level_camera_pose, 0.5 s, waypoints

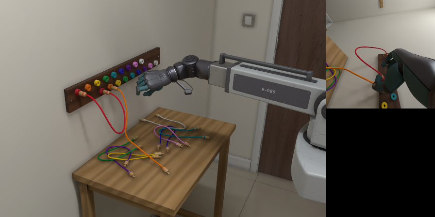R -87 503 1227, -70 66 26, -59 -34 -73, 11, tips 17 26 104, 17 69 105, 6 35 83, -8 30 74, -18 31 67. Base. Camera 784, 0 42 91, 100 -1 0
R478626557430566526441466427011t500500500i500500500m500500500r500500500l500500500 B500500500

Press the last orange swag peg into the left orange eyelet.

R483628552430566526441466427011m500501504r500501504l500501504
